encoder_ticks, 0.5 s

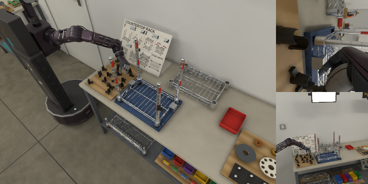R joints 2 118 -48 82 69 -68 58, 170 -716 77, -69 -17 -70, 24 -97 0, 13, tips 12 21 105, 13 57 106, 6 36 62, -8 34 55, -18 33 50. Torso joints 465. Base. Camera -451 -1386 934, 48 43 -76, 61 -79 -6
2073,3389,1504,2976,2834,1271,2704,13,12,21,105,13,57,106,6,36,62,-8,34,55,-18,33,50,465,0,0,2048

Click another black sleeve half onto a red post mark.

2051,3318,1496,2952,2780,1290,2753,14,12,21,105,13,57,106,6,36,62,-8,34,55,-18,33,50,465,0,0,2048
